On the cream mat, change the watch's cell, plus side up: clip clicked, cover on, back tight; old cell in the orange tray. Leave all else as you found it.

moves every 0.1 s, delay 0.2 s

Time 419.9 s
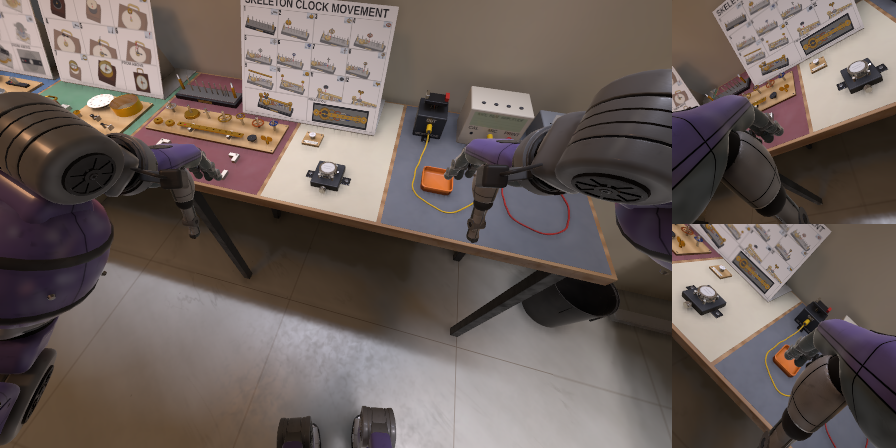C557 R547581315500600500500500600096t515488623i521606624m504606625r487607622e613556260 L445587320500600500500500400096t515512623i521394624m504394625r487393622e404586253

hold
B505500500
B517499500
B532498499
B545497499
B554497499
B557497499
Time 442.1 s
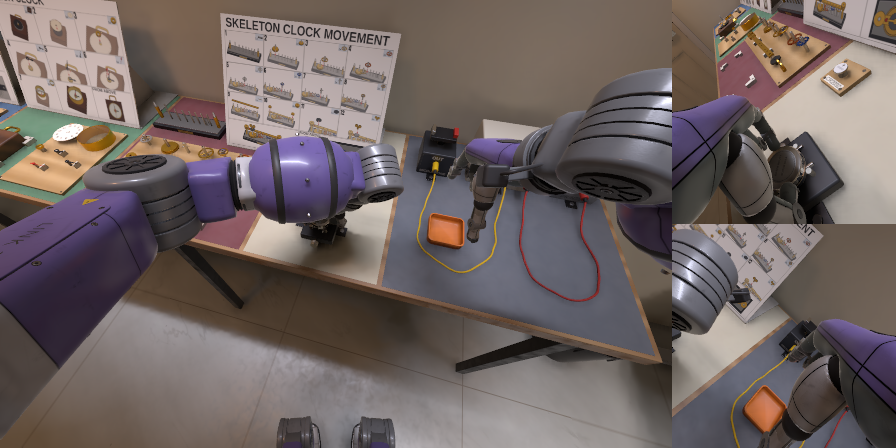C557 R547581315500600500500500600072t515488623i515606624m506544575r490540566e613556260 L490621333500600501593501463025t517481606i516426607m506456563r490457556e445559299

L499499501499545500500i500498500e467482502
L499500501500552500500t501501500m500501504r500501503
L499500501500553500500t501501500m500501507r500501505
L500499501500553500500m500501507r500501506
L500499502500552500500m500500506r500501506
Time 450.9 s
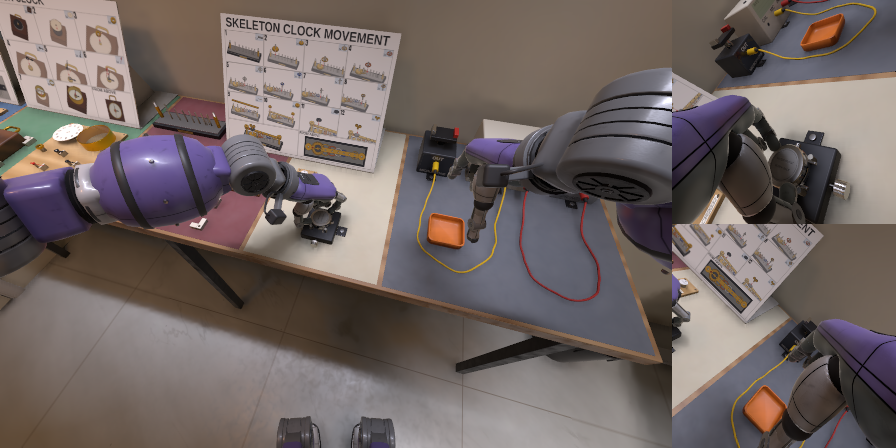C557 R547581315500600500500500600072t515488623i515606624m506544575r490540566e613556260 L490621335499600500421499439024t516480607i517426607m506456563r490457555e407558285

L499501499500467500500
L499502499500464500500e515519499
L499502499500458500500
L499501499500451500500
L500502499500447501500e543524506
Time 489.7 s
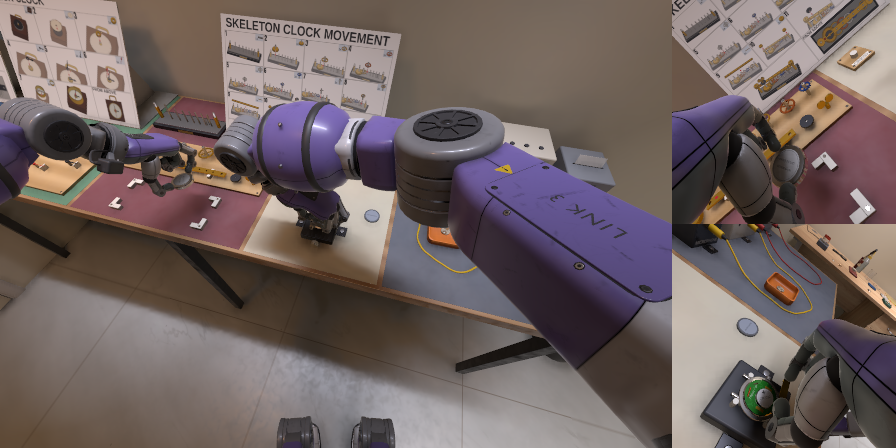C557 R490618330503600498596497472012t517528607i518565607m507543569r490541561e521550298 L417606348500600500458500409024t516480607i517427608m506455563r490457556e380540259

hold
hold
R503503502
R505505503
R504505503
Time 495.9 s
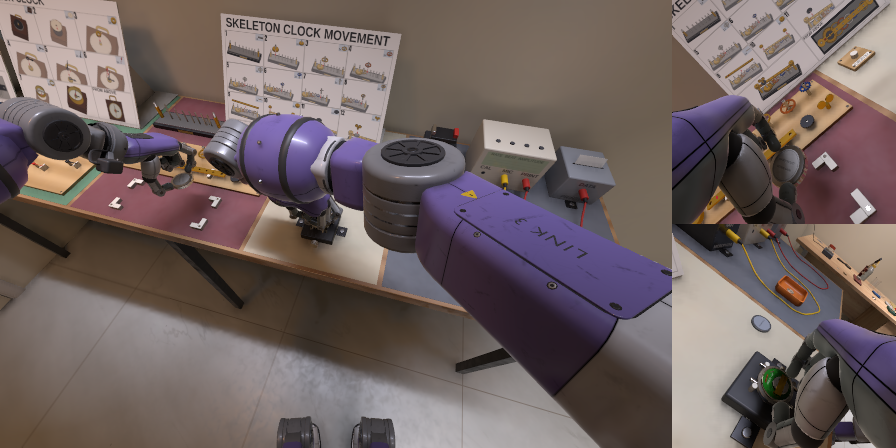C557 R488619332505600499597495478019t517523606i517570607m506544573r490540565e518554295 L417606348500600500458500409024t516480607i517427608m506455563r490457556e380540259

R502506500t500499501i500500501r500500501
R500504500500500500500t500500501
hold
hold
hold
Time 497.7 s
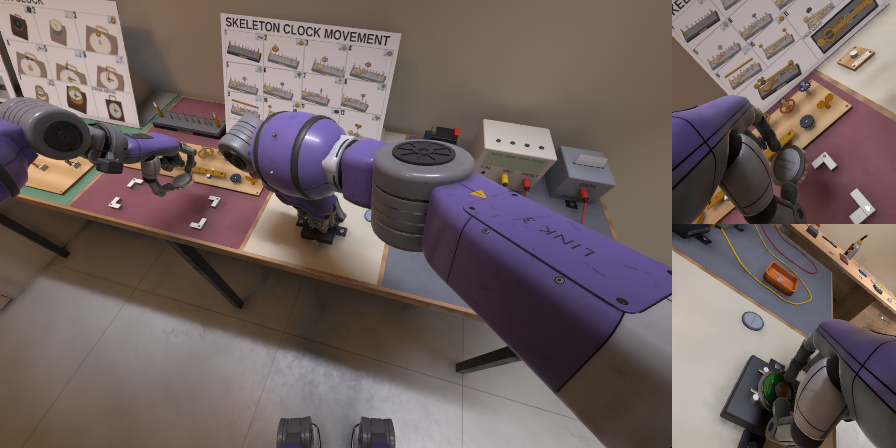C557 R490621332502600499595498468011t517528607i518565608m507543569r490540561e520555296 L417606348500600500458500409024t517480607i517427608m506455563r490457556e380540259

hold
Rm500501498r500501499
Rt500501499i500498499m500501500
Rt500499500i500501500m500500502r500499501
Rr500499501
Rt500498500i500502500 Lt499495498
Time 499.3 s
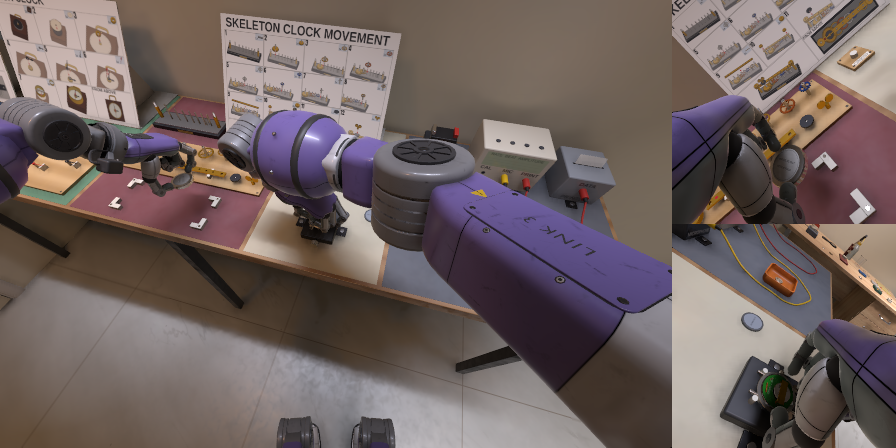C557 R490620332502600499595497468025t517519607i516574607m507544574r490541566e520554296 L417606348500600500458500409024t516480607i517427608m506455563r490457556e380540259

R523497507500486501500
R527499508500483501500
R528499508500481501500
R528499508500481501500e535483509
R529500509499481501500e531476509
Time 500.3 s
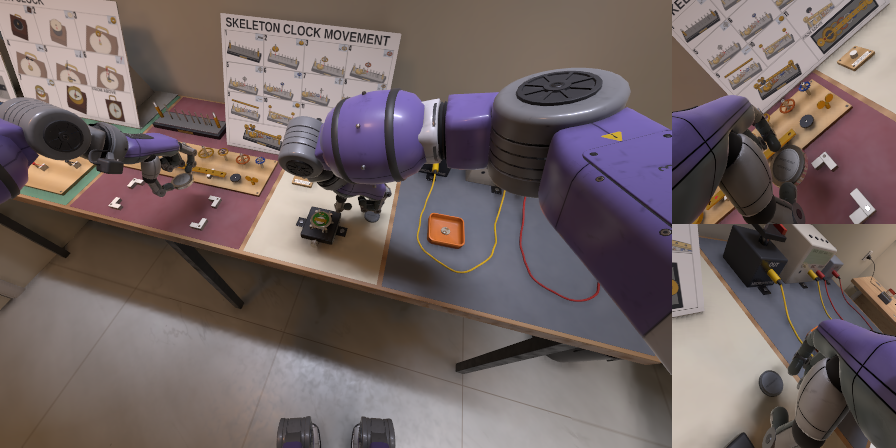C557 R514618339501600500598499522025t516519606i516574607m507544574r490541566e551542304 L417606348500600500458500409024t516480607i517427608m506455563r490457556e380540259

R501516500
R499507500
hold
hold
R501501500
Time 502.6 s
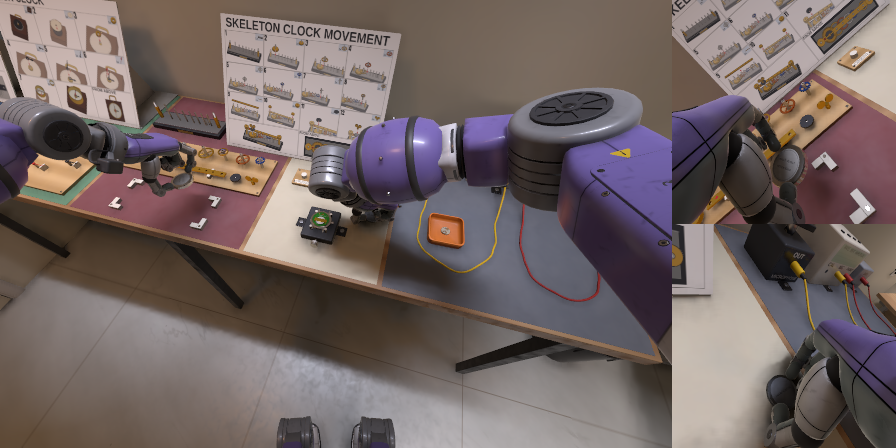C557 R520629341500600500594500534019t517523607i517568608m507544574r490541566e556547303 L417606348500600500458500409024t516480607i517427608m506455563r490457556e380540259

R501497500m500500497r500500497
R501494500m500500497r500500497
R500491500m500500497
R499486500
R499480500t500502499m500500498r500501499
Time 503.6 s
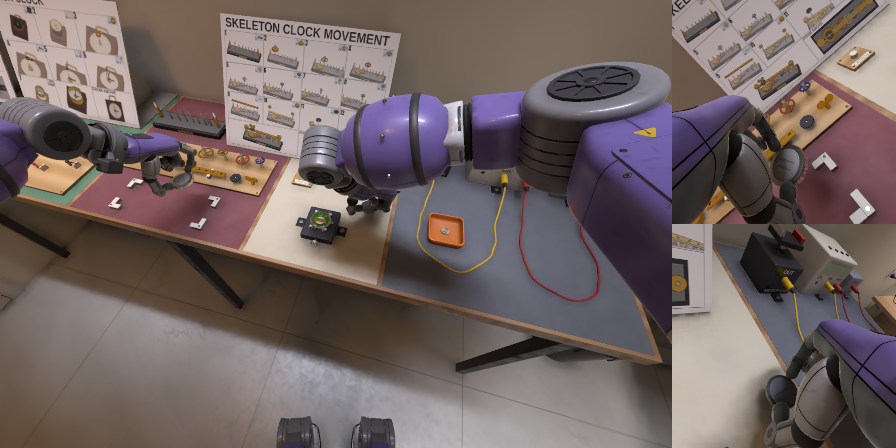C557 R515618339500600500594500534018t517524607i517569608m507544567r490542559e554541304 L417606348500600500458500409024t516480607i517427608m506455563r490457556e380540259

R462500491
R469502492e474512495
R477504494e482517494
R485505496e489514495
Re495507497
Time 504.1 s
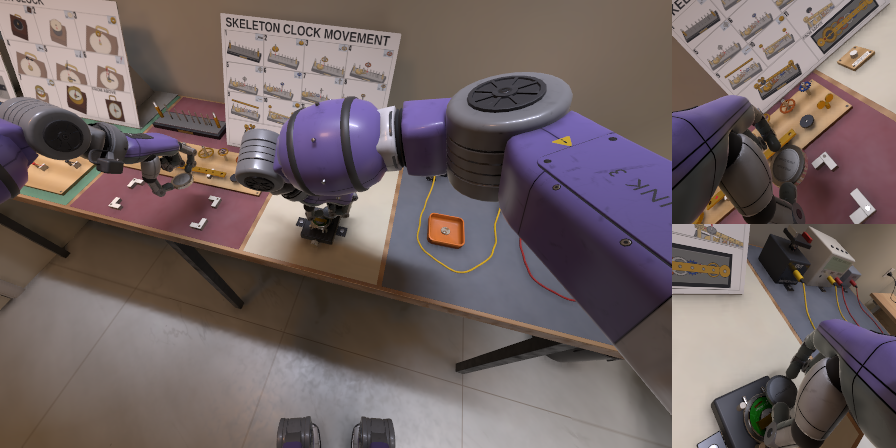C557 R495617334500600500594500533018t517524607i517569608m507544567r490542559e537545303 L417606348500600500458500409024t516480607i517427608m506455563r490457556e380540259

hold
hold
hold
R500503499
R500506499e501508498
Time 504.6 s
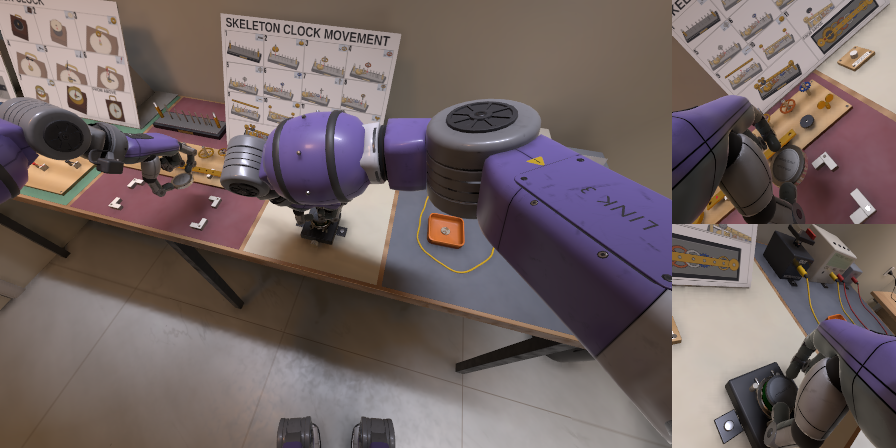C557 R491618333500600500594500534018t517524607i517569608m507544567r490542559e534548302 L417606348500600500458500409024t516480607i517427608m506455563r490457556e380540259

R500506499e502511497
R500504500e502509497
R500502500
hold
hold
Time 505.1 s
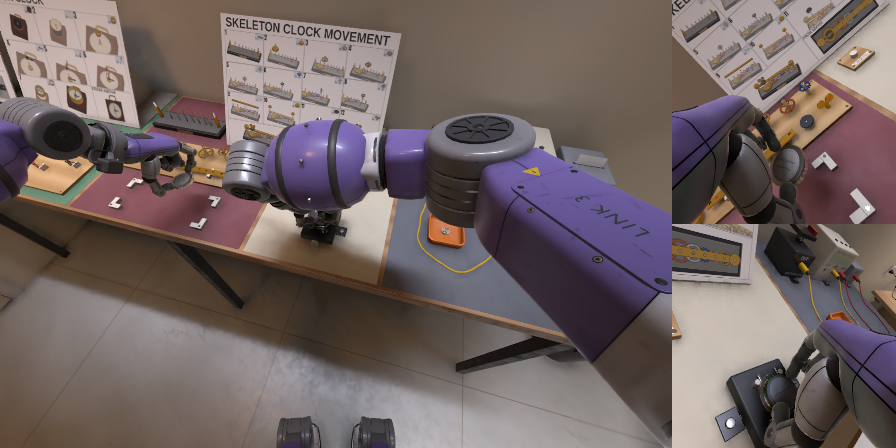C557 R491620333500600500594500534018t517524607i517569608m507544567r490542559e535552301 L417606348500600500458500409024t516480607i517427608m506455563r490457556e380540259

Rt500501499i500498499
Rt500499500i500499500
Ri500501500
Rt500498500i500502500
Rt500497500i500504500
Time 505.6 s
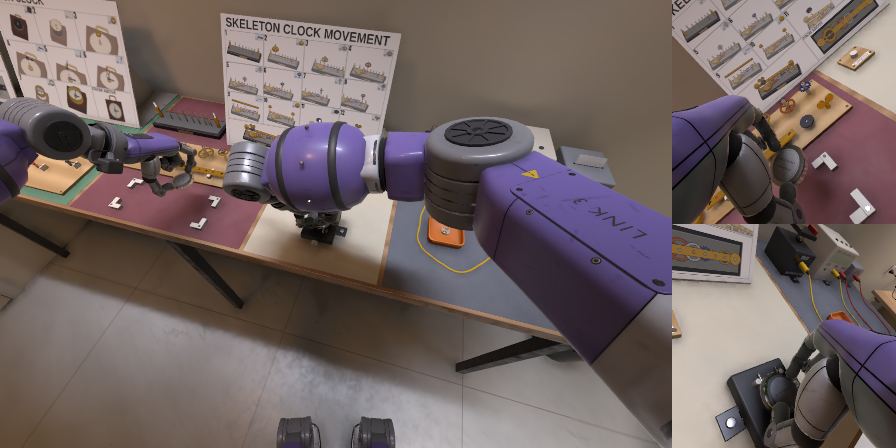C557 R491621333500600500594500534019t517523607i517569608m507544567r490542559e535552301 L417606348500600500458500409024t516480607i517427608m506455563r490457556e380540259

Ri499505500m500500503r500499503
Rt500498500m500500505r500499505
Rm500500506r500499505
R500496500
R500490500m500500503r500500502
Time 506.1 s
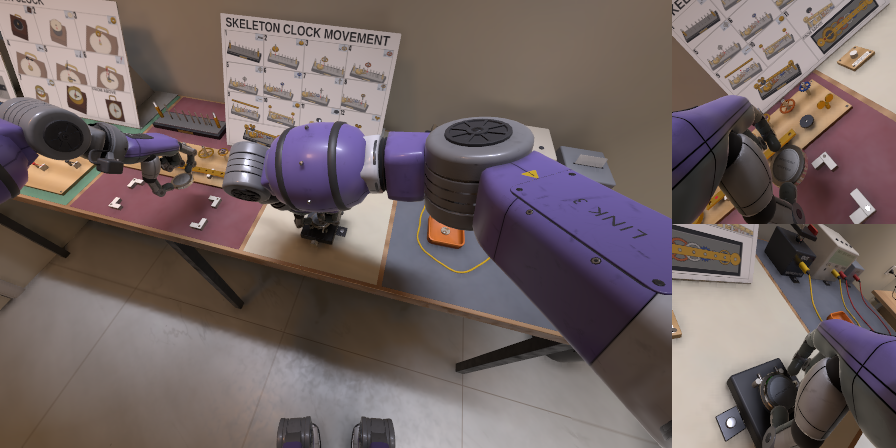C557 R491621333500600500594500534025t517520607i516575608m507544571r490540564e535552301 L417606348500600500458500409024t516480607i517427608m506455563r490457556e380540259

R500489500
R500494500
hold
hold
hold
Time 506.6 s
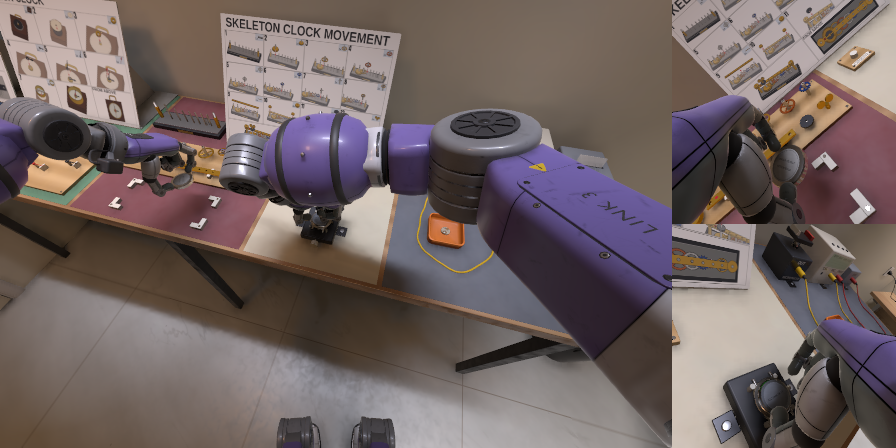C557 R491617333500600500594500534025t517520607i516575608m507544574r490540566e535550302 L417606348500600500458500409024t516480607i517427608m506455563r490457556e380540259

R509493496500492500500e516487506
R519486492500484500500e531477509
R525483491500481500500
R524483490500481500500 L503500499500499500500
R524485490499481500500 L512502497500494500500
R524484491499480500500e536476500 L523502495500488500500
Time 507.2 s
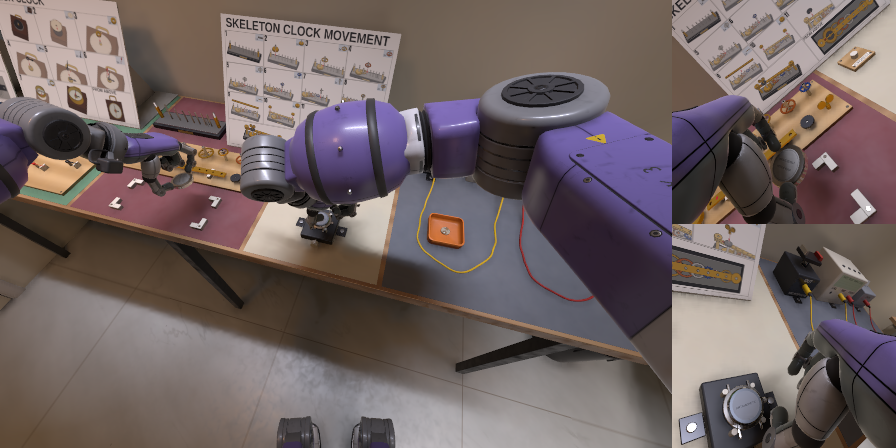C557 R498612330500600501585500553025t517520607i516575608m507544574r490540566e545543304 L417606348500600500459500409024t516480607i517427608m506455563r490457556e380540259

R526487490500481500500e534469499 L535502492500483500500
R527489489500481500500 L543502491500479500500
R528493489499481500500 L547503491500477500500
R528494490499481500500 L548502492500475500500
R528496490500481500500 L548503491501475500500e525518530
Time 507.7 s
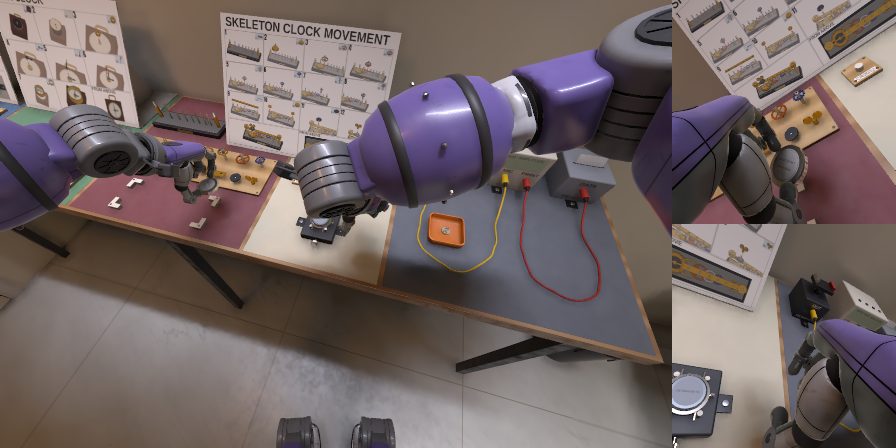C557 R512604324499600501561500580025t517520607i516575608m507544574r490540566e565530304 L433607344500600499485499401024t516480607i517427608m506455563r490457556e382543262

R527497489500481500500e542495481 L547503491501476500500e531519533
R528497489500482500500 L547503490500476500500e538521535
R529497489500481500500 L549504489499475500500e545523536
R528496489500481500500 L547503491500476500500e550521533
R527497488499481500500 L546505490500477501500
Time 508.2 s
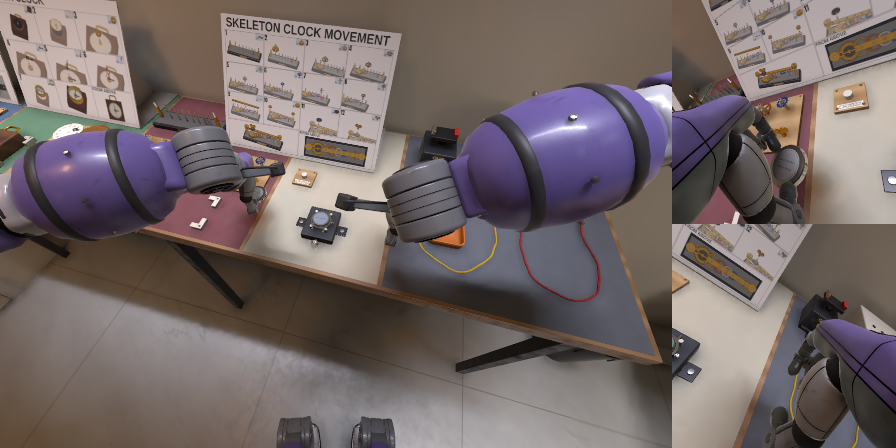C557 R529602318499600500526500597025t517520607i516575608m507544574r490540566e592525292 L461609339500600500534500406024t516480607i517427608m506455563r490457556e401556281

R527497489499482500500e544503457 L542506491499479501500
R528497489500482500500e544512449 L539508492499480500500
R527497489500482500500e539513446 L534510493500482500500
R524496490500483500500e531510448 L528511494500485500500
R514498495500490500500e517504469 L521511495500490501500
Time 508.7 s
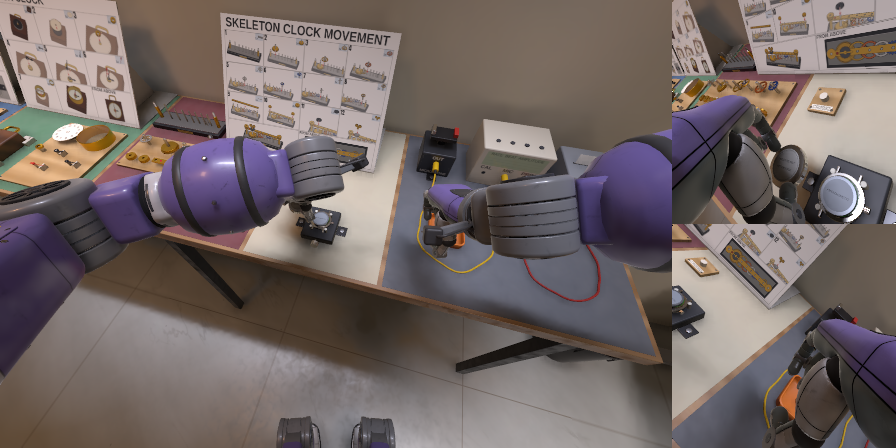C557 R543601312500600500491500600025t517520607i516575608m507544574r490540566e614526268 L482612334500600500567500426024t516480607i517427608m506455563r490457556e428566292

R505500498 L517510496500494500500
L510506498500497500500
R500500500500500500500
hold
hold
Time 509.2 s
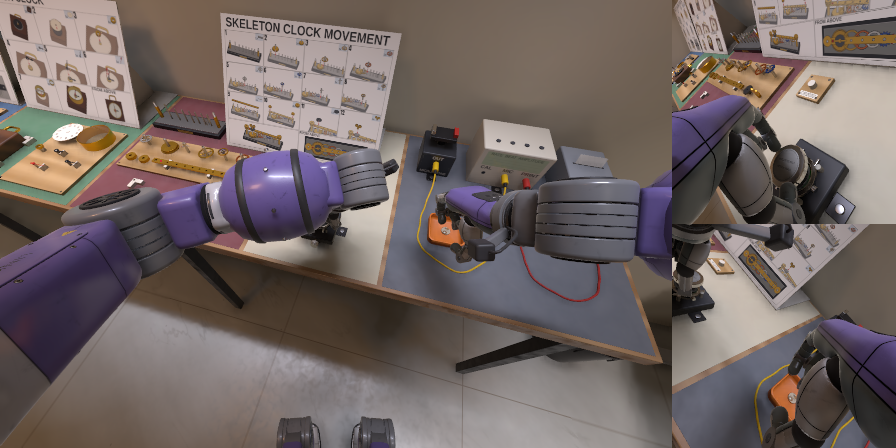C557 R547600310500600500483500598025t517520607i516575608m507544574r490540566e619528260 L490616333500600500575500434024t516480607i517427608m506455563r490457556e437569293

L499504500t499495499i501506498
L499509499
L499509499
L500507499
L500505500
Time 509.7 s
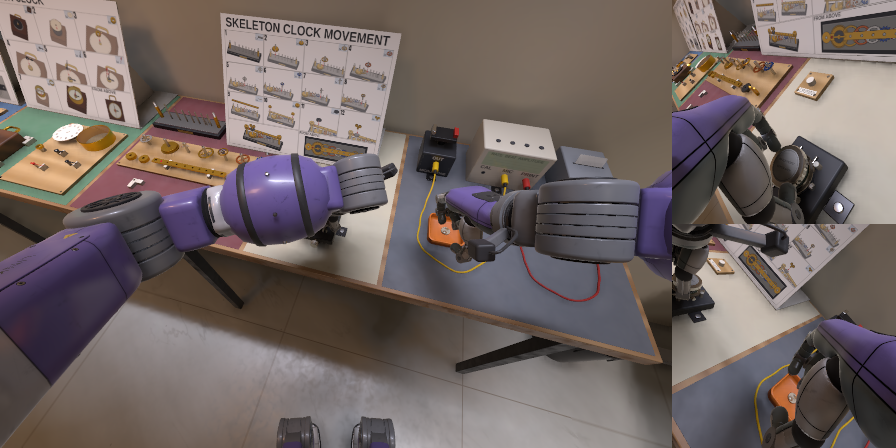C557 R547600310500600500482500598025t517520607i516575608m507544574r490540566e619528260 L490619333500600500575500434024t515480607i517427608m506455563r490457556e437570292

L500504500
Lt502494499
hold
hold
Lt501493498i501507498
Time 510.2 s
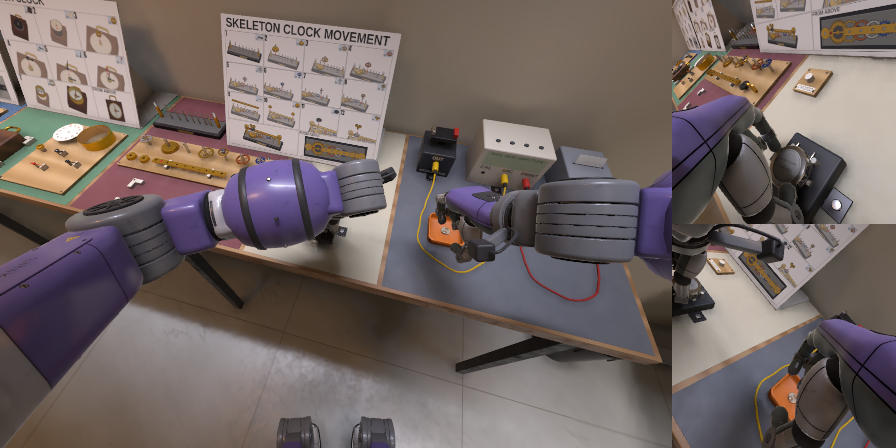C557 R547600311500600500483500598025t517520607i516575608m507544574r490540566e619528260 L490620333500600500575500434024t515480607i517427607m506455563r490457556e437571292

L500502501500502500500
L500502501500508500500
L499502501500518500500
L499502502499533500500e470486500
L499502503499546500500
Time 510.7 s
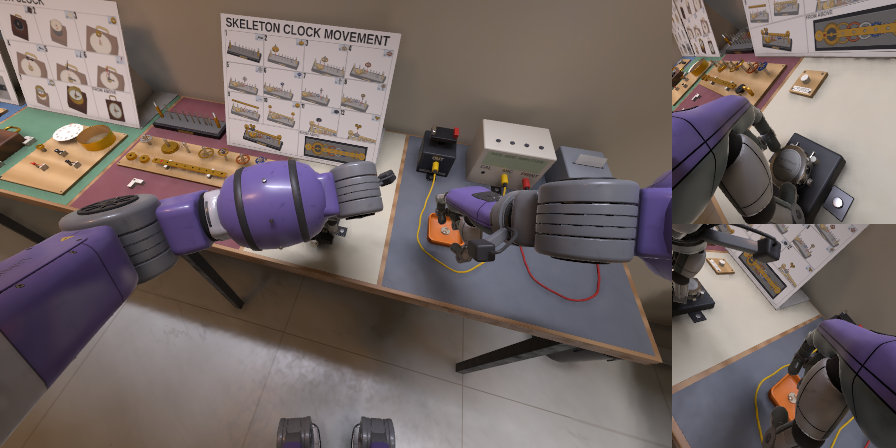C557 R547600311500600500482500598025t517520607i516575608m507544574r490540566e619528260 L490620333500600500569501428024t516480607i517427607m506455563r490457556e436571292

L499502503500551500500e455478495
L500502503500553500500
R500500501 L501502502499551500500
L501502502499547499500e471477493
L501502501500542499500
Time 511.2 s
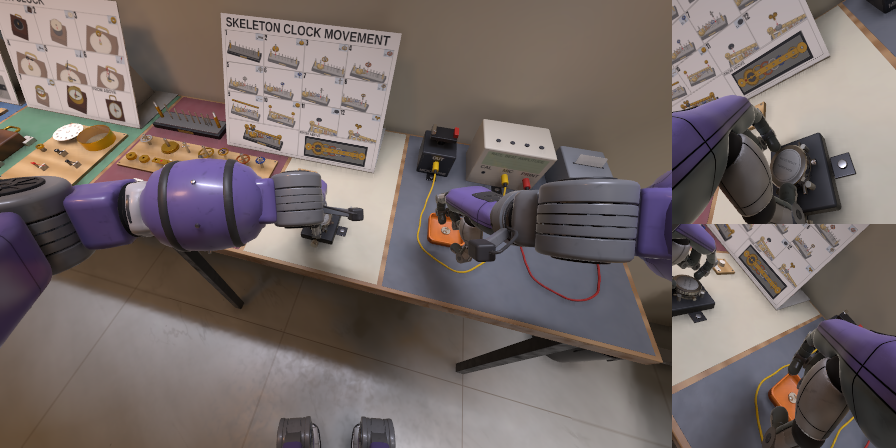C557 R547600310500600500482500598025t517520607i516575608m507544574r490540566e619528260 L489620334499600500484500401024t516480607i517427607m506455563r490457556e413559289

L501502501500536499500
L501502500499531500500
L501502500499530500500e499479507
L502502499500529500500
L501502499500528500500
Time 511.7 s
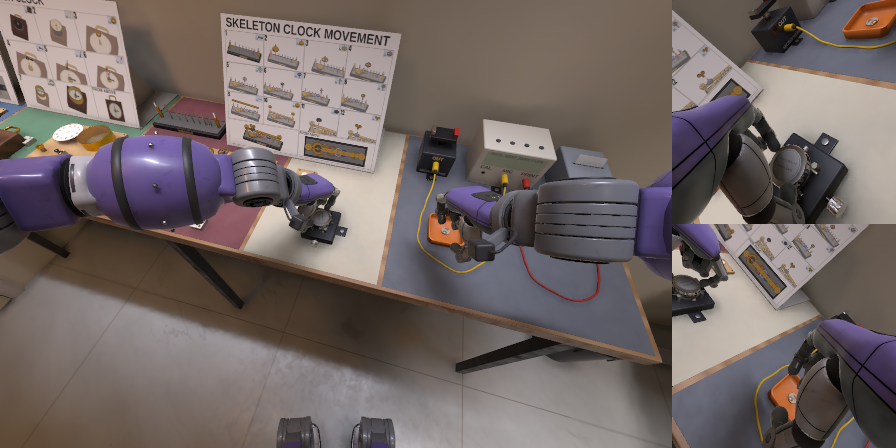C557 R547600311500600500483500598025t517520607i516575608m507544574r490540566e619528260 L490620335500600500427500431024t516480607i517427607m506455563r490457556e407548289

L501502499499529500500
L501502500499528500500
L501502500500528500500
L501502499500529500500
L502502499500530500500
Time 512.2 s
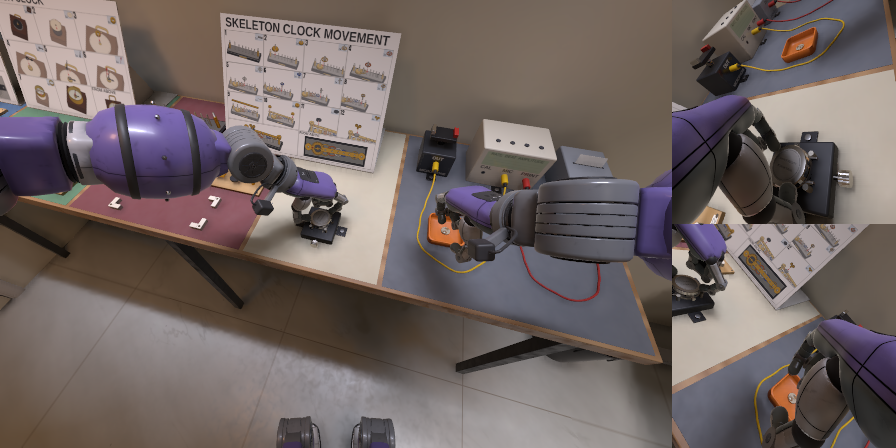C557 R547600311500600500483500598025t517520607i516575608m507544574r490540566e618528260 L490620335500600500403500475024t516480607i517427607m506455563r490457556e410543293

L502502499500530500500
L501502498500534500500e524509510
L501502498499539500500
L502502498499546501500
L502502497500550501500
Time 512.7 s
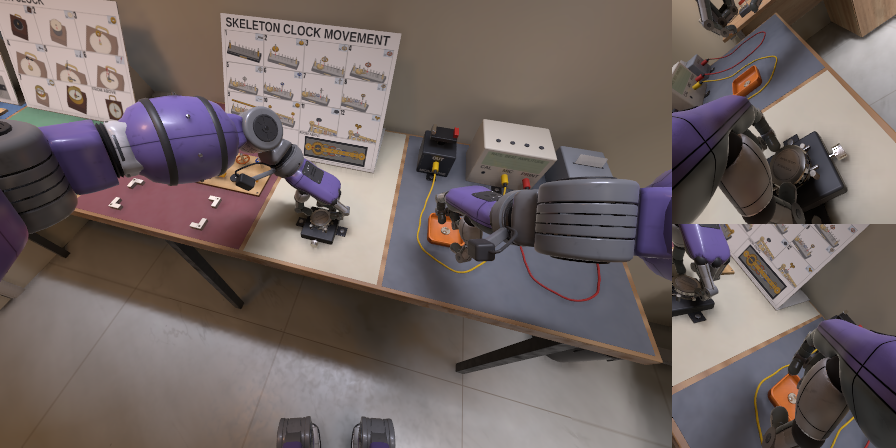C557 R547600311500600500483500598025t517520607i516575608m507544574r490540566e619528260 L491620335500600501404500528024t516480607i516427607m506455563r490457556e417548295

L501502497500553501500e557499514
L501502497500553501500
L500502497500554501500
L499502497500552501500
L499502497500553501500
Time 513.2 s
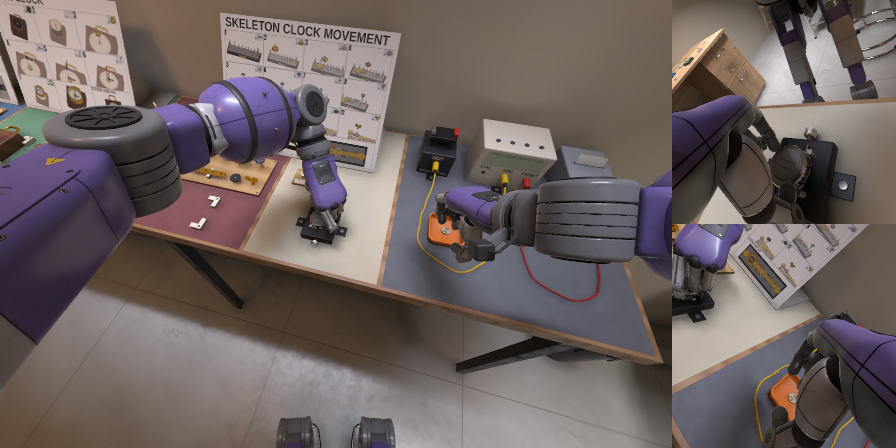C557 R547600310500600500483500598025t517520607i516575608m507544574r490540566e618528260 L492620334501600500464500593024t516480607i517427607m506455563r490457556e444550303

L498501497500549501500
L498501498500532501500t499493498
hold
hold
hold
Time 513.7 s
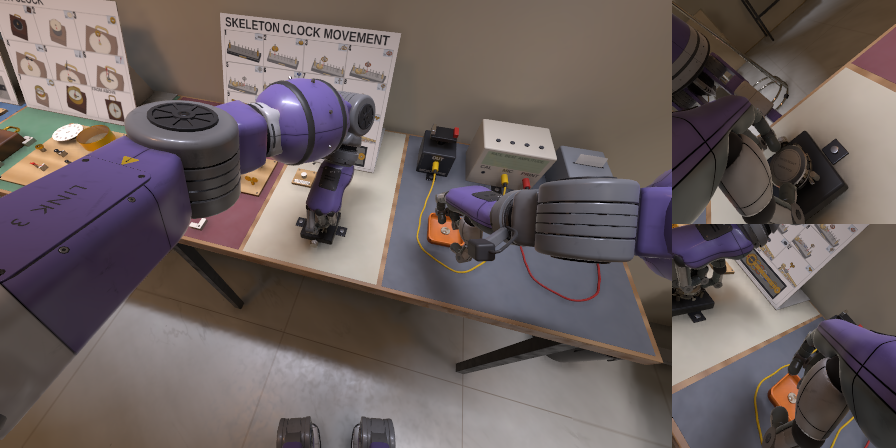C557 R547600310500600500482500598025t517520607i516575608m507544574r490540566e618528260 L492620333500600500538500593024t515480607i517427607m506455563r490457556e462549302

Lt501494499i501506499
L499501500500498500500t500498500i500502500
L497501501500491500500t500501500i500499500
L496500501500481500500t500502500i500498500
L496500501501466500500t500502500i500497500
L499500501501453500500t499503500i499497500
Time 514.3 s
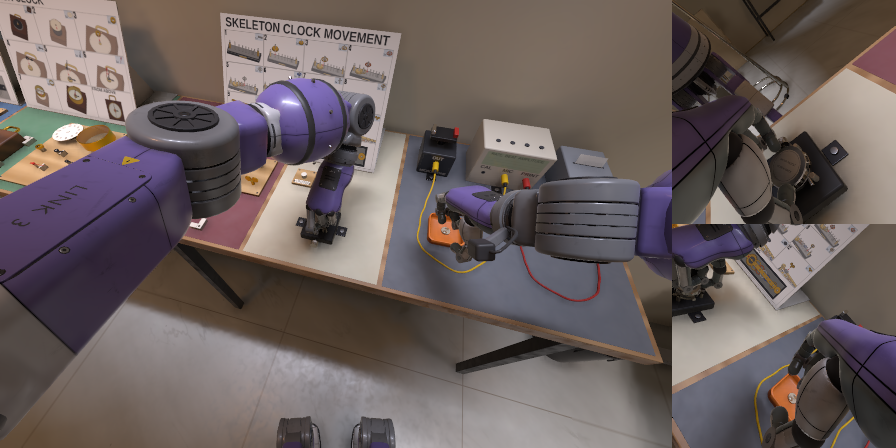C557 R547600311500600500483500598025t517520607i516575608m507544574r490540566e618528260 L491620333500600500530500595025t514481607i517427607m506455563r490457556e460549302

L499500501500446500500t501502500i500497500m500501504r500501504e453504499
L500500501500445499500i500498500m500500506r500502506
L499500501500444499500t502500500i500499500m500500506r500502507
L499500501500444499500m500500506r500501505e440504485
L500499501500447499500m500501505r500500504
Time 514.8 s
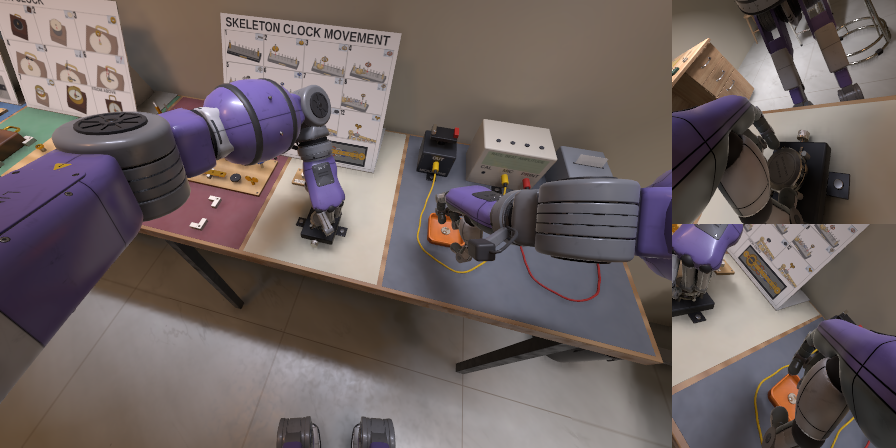C557 R547600311500600500482500598025t517520607i516575608m507544574r490540566e619528260 L491620334499600501454499589029t515484607i516423607m506456567r490459560e442551302

L500499500500450498500r500500502
L500500499500456498500m500500502e460495484
L500499499500463499500
L500499500500467499500
L500499500501470499500
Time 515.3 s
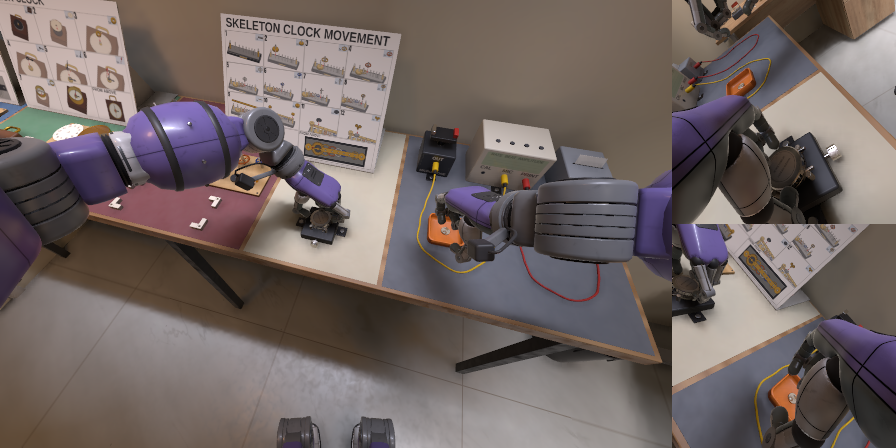C557 R547600311500600500482500598025t517520607i516575608m507544574r490540566e619528260 L491621334499600500401499517029t516484607i516423607m506457574r490460566e416552294

L499500500500471499500
L500500499500471500500
L500500499500471500500
L500500499500471500500
L499501500500470500500
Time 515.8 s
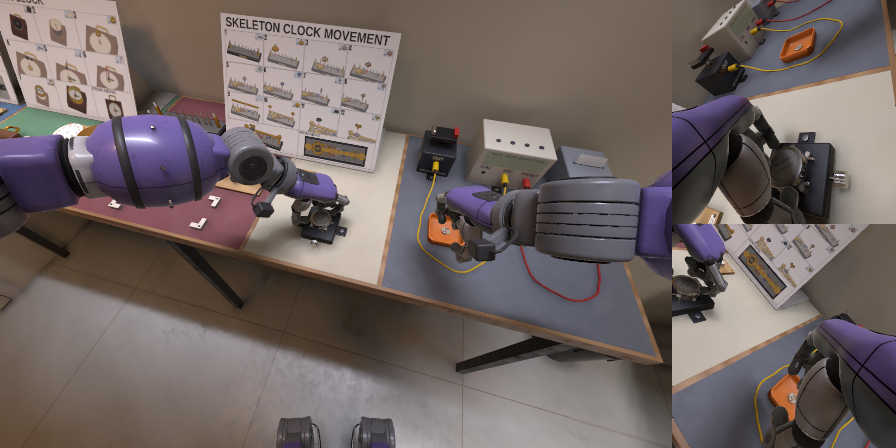C557 R547600311500600500483500598025t517520607i516575608m507544574r490540566e619528260 L490620334499600500408499461029t516484607i516423607m506456574r490460566e408547290

L500499501501470499500
L500499501501469499500
L500500500500467500500e510518499
L500501500500462501500
L500501500500456501500
